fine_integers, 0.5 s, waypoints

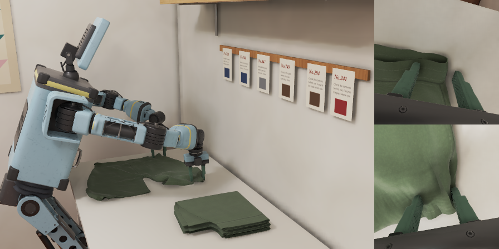R 616 -169 797, 3 0 -100, 99 -14 3, 48. L 547 234 795, 0 0 -100, 100 0 0, 55. Base. Camera -84 -1976 1589, 33 91 -26, 94 -35 -3
61562,-16937,79657,23525,20466,353,4762,54668,23433,79524,-22149,-22255,24,5465,0,0,0

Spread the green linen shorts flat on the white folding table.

61524,-16931,79681,23525,20466,353,4756,54667,23433,79524,-22151,-22255,15,5467,2,1,0
